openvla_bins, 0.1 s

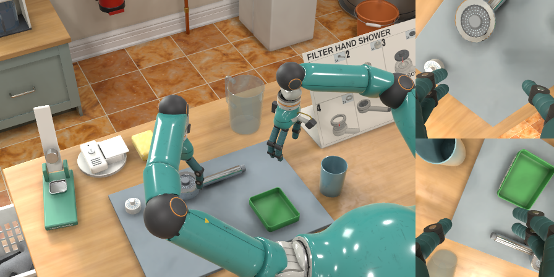R 212 18 1708, 3 73 68, -59 56 -58, 80, tips 0 -53 146, 12 44 147, -12 44 147. L -76 104 1641, 2 73 68, 92 25 -29, 99, tips 0 60 146, 12 -57 147, -12 -57 147. Base. Camera 1351, -2 -73 -68

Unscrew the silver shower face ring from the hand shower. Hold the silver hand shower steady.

113 128 136 128 103 103 126 128 130 128 128 126 128 128 126 128 131 121 142 129 155 153 177 128 142 127 128 117 128 128 117 128 128 128 128
